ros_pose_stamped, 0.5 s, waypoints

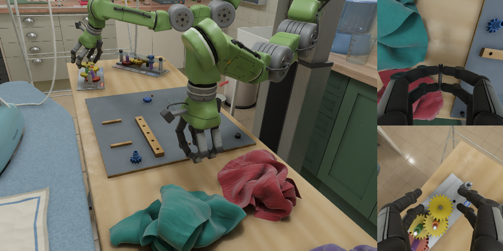R 693 -383 68, 30 -37 -88, -78 -62 0, 70, tips 18 -43 147, 18 43 147, -18 43 147, -18 -43 147. L 538 417 70, 1 0 -100, 11 -99 0, 2, tips 18 9 130, 18 -9 130, -18 -9 130, -18 9 130. Base. Camera 787 893 454, -37 -79 -49, -91 40 4
right_pose: {position: {x: 0.6929, y: -0.3830, z: 0.0685}, orientation: {x: 0.873, y: -0.420, z: 0.222, w: 0.106}}
right_gripper: {position: 0.0702}
right_thumb: {thumb_x: 0.0185, thumb_y: -0.0434, thumb_z: 0.1466}
right_index: {index_x: 0.0184, index_y: 0.0428, index_z: 0.1467}
right_middle: {middle_x: -0.0184, middle_y: 0.0433, middle_z: 0.1467}
right_ring: {ring_x: -0.0184, ring_y: -0.0432, ring_z: 0.1467}
left_pose: {position: {x: 0.5382, y: 0.4167, z: 0.0703}, orientation: {x: 0.998, y: 0.057, z: 0.003, w: 0.001}}
left_gripper: {position: 0.0024}
left_thumb: {thumb_x: 0.0184, thumb_y: 0.0095, thumb_z: 0.1298}
left_index: {index_x: 0.0184, index_y: -0.0089, index_z: 0.1299}
left_middle: {middle_x: -0.0184, middle_y: -0.0093, middle_z: 0.1299}
left_ring: {ring_x: -0.0184, ring_y: 0.0091, ring_z: 0.1300}
base: {forward: 0.0000, left: 0.0000, turn_left: 0.000}

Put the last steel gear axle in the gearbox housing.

right_pose: {position: {x: 0.6929, y: -0.3835, z: 0.0683}, orientation: {x: 0.873, y: -0.420, z: 0.222, w: 0.106}}
right_gripper: {position: 0.0707}
right_thumb: {thumb_x: 0.0185, thumb_y: -0.0436, thumb_z: 0.1467}
right_index: {index_x: 0.0184, index_y: 0.0432, index_z: 0.1467}
right_middle: {middle_x: -0.0184, middle_y: 0.0430, middle_z: 0.1465}
right_ring: {ring_x: -0.0184, ring_y: -0.0429, ring_z: 0.1466}
left_pose: {position: {x: 0.5714, y: 0.2259, z: 0.0924}, orientation: {x: 1.000, y: 0.015, z: 0.002, w: -0.001}}
left_gripper: {position: 0.0000}
left_thumb: {thumb_x: 0.0184, thumb_y: 0.0086, thumb_z: 0.1289}
left_index: {index_x: 0.0184, index_y: -0.0055, index_z: 0.1281}
left_middle: {middle_x: -0.0184, middle_y: -0.0055, middle_z: 0.1280}
left_ring: {ring_x: -0.0184, ring_y: 0.0045, ring_z: 0.1281}
base: {forward: 0.0001, left: 0.0000, turn_left: 0.000}
